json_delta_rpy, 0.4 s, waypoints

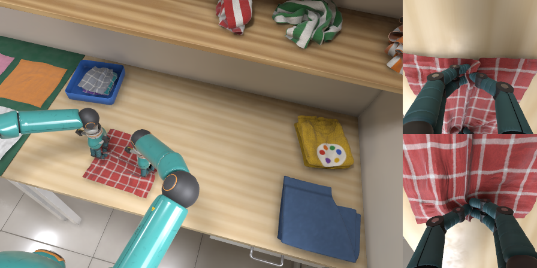R 571 -135 798, 1 1 -100, 100 -4 1, 0, tips 0 -5 142, 12 7 144, -12 7 145. L 594 70 796, -2 0 -100, 100 -7 -2, 0, tips 0 5 142, 12 -7 144, -12 -7 144. Base. Camera 141 -401 1842, 53 8 -84, 25 -97 6

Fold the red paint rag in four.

{"right": {"position": {"x": 0.8, "y": -1.0, "z": 26.0}, "rotation": {"roll": -0.3, "pitch": 1.9, "yaw": 0.1}, "thumb": {"thumb_x": 0.0, "thumb_y": 20.4, "thumb_z": -12.6}, "index": {"index_x": 0.0, "index_y": -17.2, "index_z": -8.8}, "middle": {"middle_x": 0.0, "middle_y": -17.8, "middle_z": -9.2}}, "left": {"position": {"x": 0.6, "y": 0.7, "z": 26.5}, "rotation": {"roll": -0.1, "pitch": -0.3, "yaw": 0.5}, "thumb": {"thumb_x": 0.0, "thumb_y": -20.4, "thumb_z": -12.8}, "index": {"index_x": 0.0, "index_y": 17.3, "index_z": -8.3}, "middle": {"middle_x": 0.0, "middle_y": 17.3, "middle_z": -8.9}}}
